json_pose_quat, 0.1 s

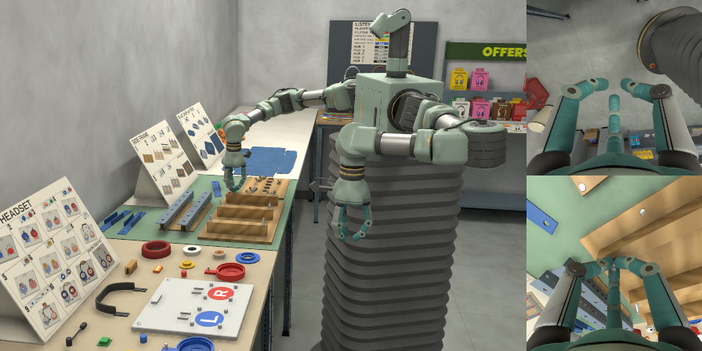R 482 -387 64, 0 0 -100, -19 98 0, 3, tips 0 -9 146, 8 4 146, -8 4 146. L 314 410 188, 0 0 -100, 0 -100 0, 21, tips 0 19 146, 16 -9 147, -16 -9 147. Base. Camera 769 1544 702, -20 -94 -29, -98 20 1
{"right": {"position": [0.482, -0.387, 0.064], "rotation": [0.002, -0.096, 0.995, -0.002], "gripper": 0.003, "thumb": [0.000, -0.009, 0.146], "index": [0.008, 0.004, 0.146], "middle": [-0.008, 0.004, 0.146]}, "left": {"position": [0.314, 0.410, 0.188], "rotation": [0.000, -1.000, 0.000, 0.001], "gripper": 0.021, "thumb": [0.000, 0.019, 0.146], "index": [0.016, -0.009, 0.147], "middle": [-0.016, -0.009, 0.147]}, "base": [0.000, 0.000, 0.000]}

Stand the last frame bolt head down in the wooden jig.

{"right": {"position": [0.479, -0.385, 0.060], "rotation": [0.001, -0.096, 0.995, -0.001], "gripper": 0.000, "thumb": [0.000, -0.009, 0.145], "index": [0.007, 0.003, 0.145], "middle": [-0.007, 0.004, 0.145]}, "left": {"thumb": [0.000, 0.019, 0.147]}}
